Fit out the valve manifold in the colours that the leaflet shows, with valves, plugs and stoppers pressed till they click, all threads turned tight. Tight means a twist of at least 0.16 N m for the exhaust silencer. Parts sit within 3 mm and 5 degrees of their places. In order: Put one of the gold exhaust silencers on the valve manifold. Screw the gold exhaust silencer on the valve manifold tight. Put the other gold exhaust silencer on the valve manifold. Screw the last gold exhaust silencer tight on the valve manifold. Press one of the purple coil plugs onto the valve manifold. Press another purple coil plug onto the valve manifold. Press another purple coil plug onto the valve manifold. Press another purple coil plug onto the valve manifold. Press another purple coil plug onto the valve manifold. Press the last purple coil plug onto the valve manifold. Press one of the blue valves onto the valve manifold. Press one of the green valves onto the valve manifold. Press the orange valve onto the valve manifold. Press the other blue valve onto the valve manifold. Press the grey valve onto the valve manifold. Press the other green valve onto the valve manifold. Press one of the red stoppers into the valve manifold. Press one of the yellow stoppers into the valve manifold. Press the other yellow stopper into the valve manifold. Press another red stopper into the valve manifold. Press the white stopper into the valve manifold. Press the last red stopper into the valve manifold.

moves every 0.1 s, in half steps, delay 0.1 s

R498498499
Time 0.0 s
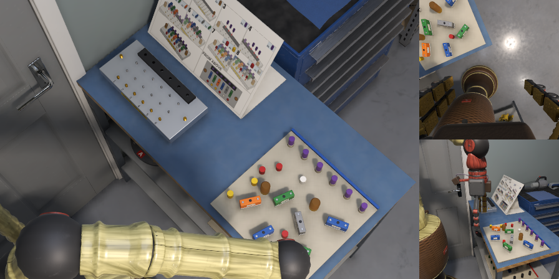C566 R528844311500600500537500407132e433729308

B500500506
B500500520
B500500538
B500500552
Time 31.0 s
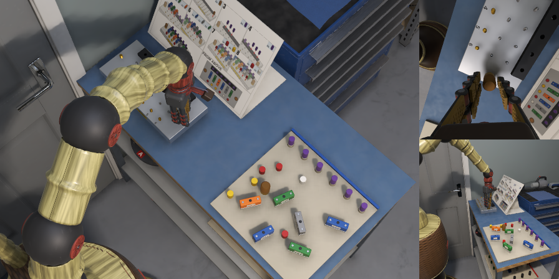C566 R473893443500600499514501599035e439754370

R498496496500390500500
R498496496501390501500
R500496497501398501500
R500496497501436499500
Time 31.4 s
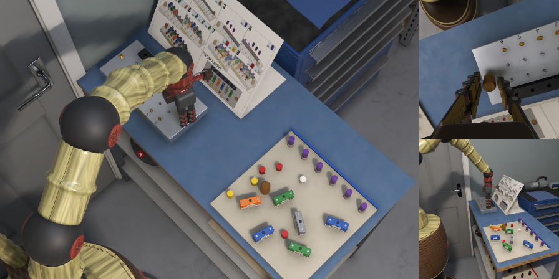C566 R473893443500600500439500580035e439754370

R500496497501476499500
hold
R500496497500500500466
hold
hold
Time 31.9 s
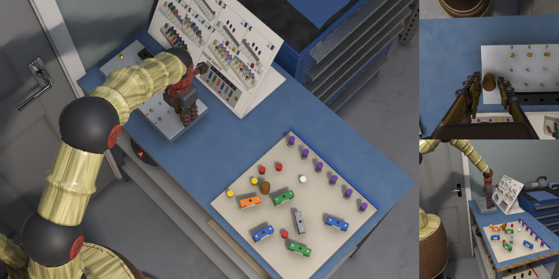C566 R473893443500600500431500572035e439754370

hold
hold
hold
hold
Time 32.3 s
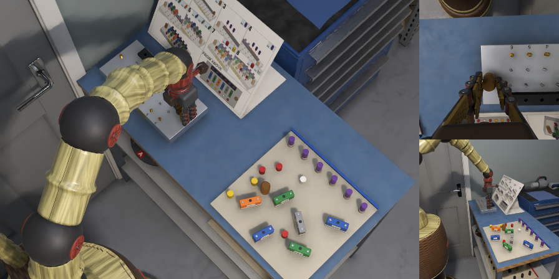C566 R473893443500600500431500573026e439754370

hold
hold
hold
R500496497500546500500
R500496497500590500500
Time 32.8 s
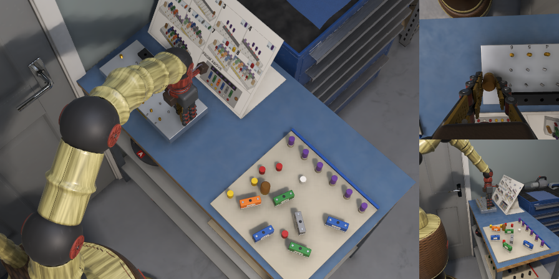C566 R473893443500600500434500575025e439754370

R500496497500608500500
R500496497500610500500
R500496497501610501500
R498496496501610501500
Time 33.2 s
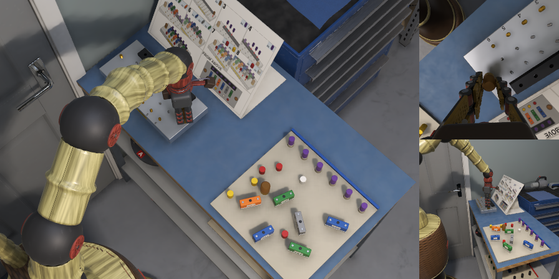C566 R473893443500600500497500600025e439754370

R498496496500610500500
R498496496500610500500
R498496496500610500500
R498496496500610500500
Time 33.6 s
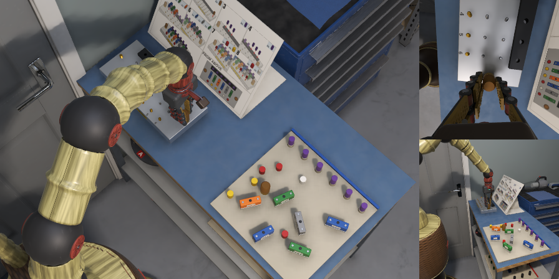C566 R473893443500600500577500564025e439754370

R498496496500610500500
R498496496500610500500
R498496496500610500500
R497496494500610500500
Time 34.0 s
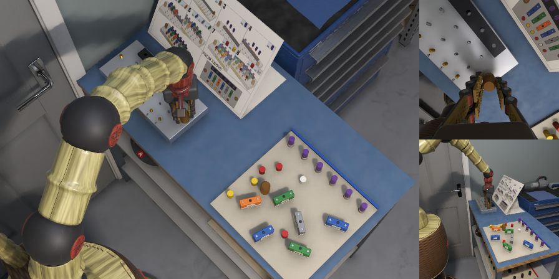C566 R474893443500600500599500489025e439754370

R497496494500610500500
R497496494500610500500
R497496494500610500500
R496496496500610500500
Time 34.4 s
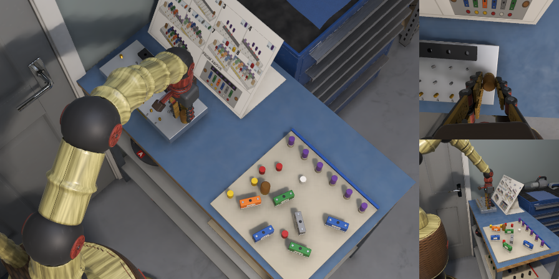C566 R474893443500600500560500420025e439754370

R497496497500608500500
R497496497500608500500
R497496497500610500500
R497496497501610501500
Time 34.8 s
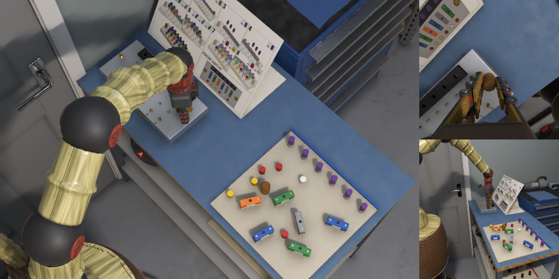C566 R474893443500600500485500401025e439754370

R497496497501610501500
R497496497500610500500
R497496497500610500500
R497496497501610501500
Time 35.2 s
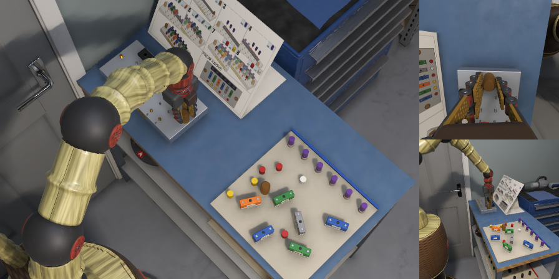C566 R474893443500600499418500443025e439755370

R497496497503610500500
R498496496500604500500
R498496496500568500500
R500496497500528500500
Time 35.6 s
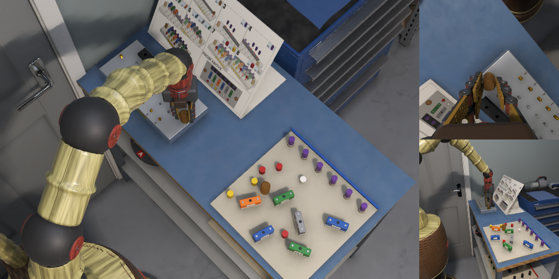C566 R473893443500600500401500513026e439754370

hold
hold
R500496497500502500510
R500496497500502500509
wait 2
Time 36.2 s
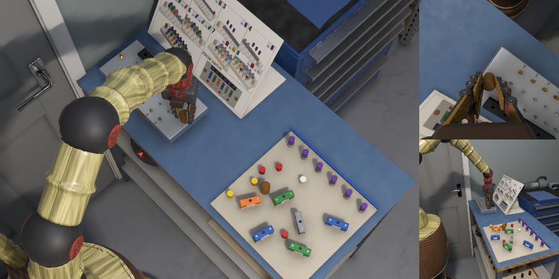C566 R473893443501600500402501518025e439754370

hold
hold
hold
hold
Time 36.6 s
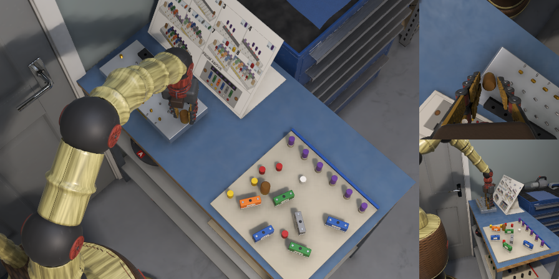C566 R474893443500600500402501519034e439754370

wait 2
R498478496
R498458496
R505440491501494501500
R512440481500486500500
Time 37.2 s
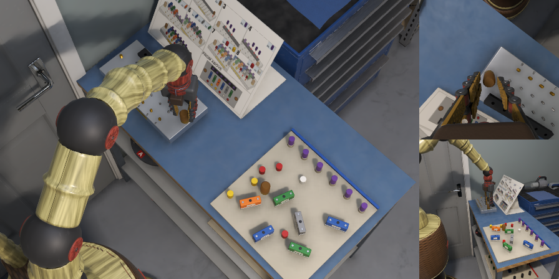C566 R474886442500600500402500517034e438751367

R521452478500476500500
R523474475499466501505
R525486477499462501500
R523492475500462500500
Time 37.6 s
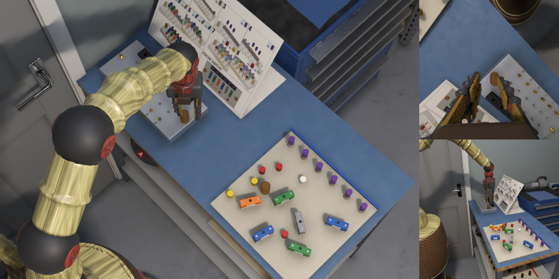C566 R479880438500600500400500495034e438748362

R523494473500462500500
R522496471499462499500
R525496474499462499500
R523498475500462500500
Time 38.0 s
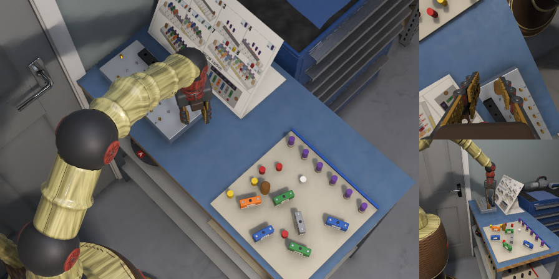C566 R484879433500600500406500467039e440747360

R525500474500462500500
R525500474500462500500
R523500475501462499500
R523500473501462499500
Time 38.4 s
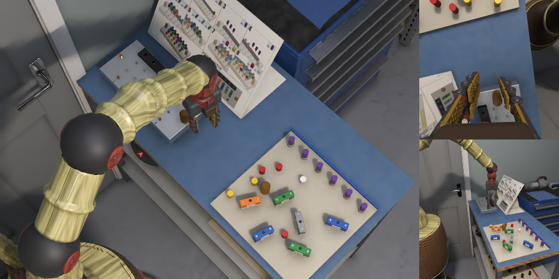C566 R488880429500600500417500445039e442747358

R523500473499462499500
R523500473499462499500
R525502474500462500500
R525502474500462500500
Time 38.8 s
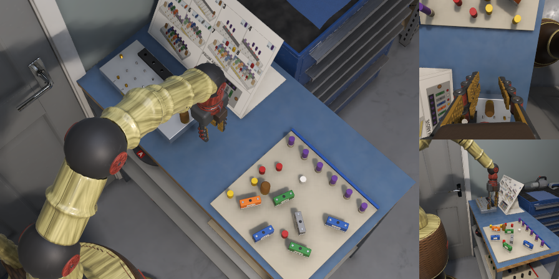C566 R494881423500600500438500421039e444747355

R523502475500462500500
R522500474500462500500
R523500473500462500500
R525502474499462499500
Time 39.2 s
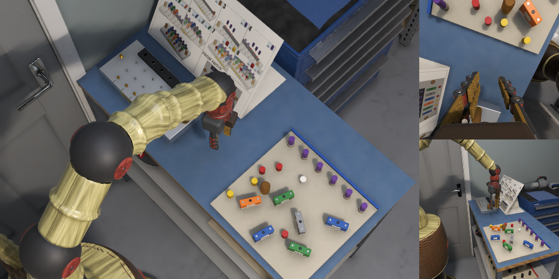C566 R499882419500600500459500409039e446747354

R523502475499462499500
R523502475500462500500
R525502474500462500500
R523502473501462499500
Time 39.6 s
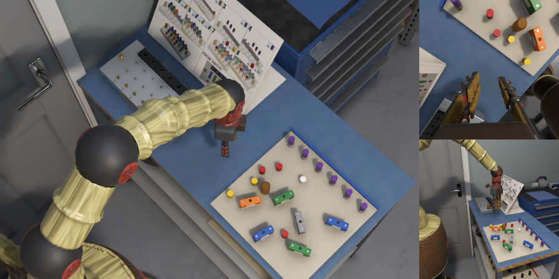C566 R505883413499600500490500400039e449747352

R523502473501462499500
R523502473500462500500
R525504474499462499500
R523504475499462499500
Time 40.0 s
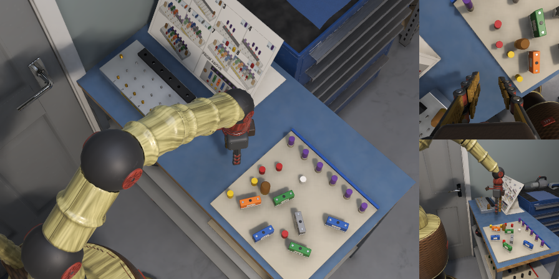C566 R510884408500600500519500402039e452748350

R523502475500462500500
R525502474500462500500
R525502474500462500500
R523504473499462499500
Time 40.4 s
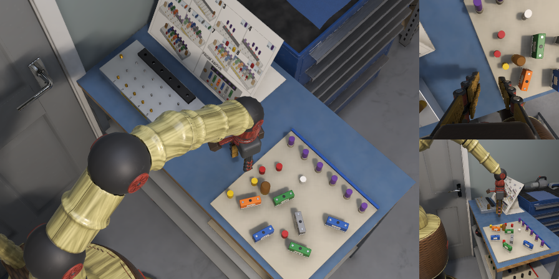C566 R515886403499600500546500411039e455749349

R522502474500462497500
R522504474501462499500
R525504474500462500500
R525504474500462500500
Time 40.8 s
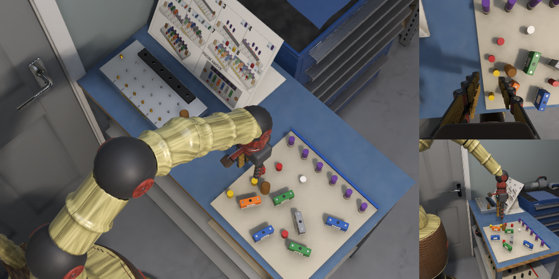C566 R519887399500600500566500425039e457749347

R525504474500462500500
R522506474499462499500
R521506475499466499500
R521504478500470500500
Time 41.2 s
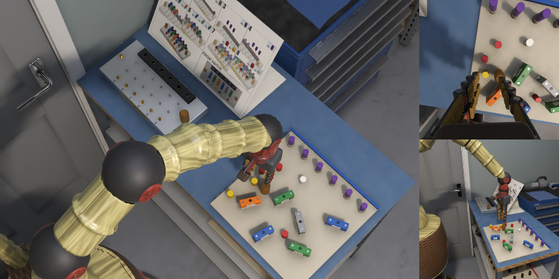C566 R525889394500600500586500449039e461751346

R517502483501474499500
R512500487501480499500
R508498488
R507498490500496500500
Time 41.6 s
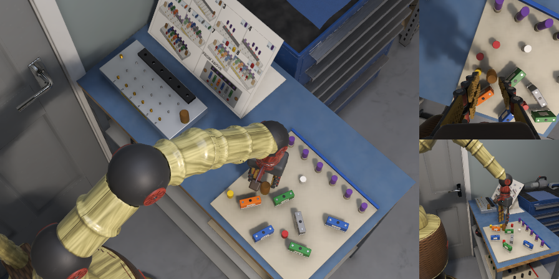C566 R528890391500600500592500462039e462751345

R504498493
hold
hold
hold
R500514497
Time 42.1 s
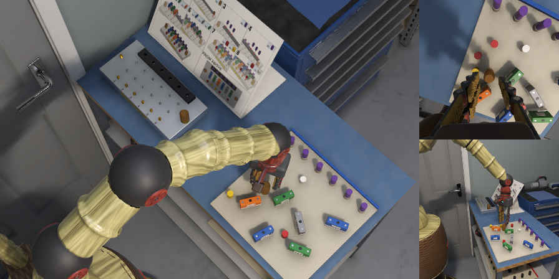C566 R529890390500600500593500463039e463751345

R500532497
R500534497
R500522497
R498512496
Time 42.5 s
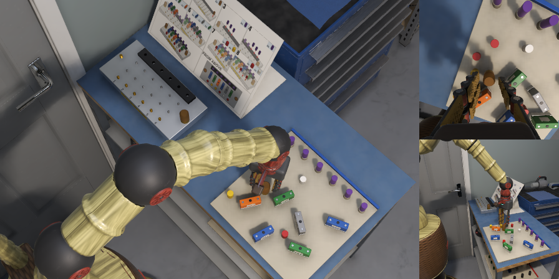C566 R529895390500600500593500463039e465754346

R496510496
R497506497
hold
hold
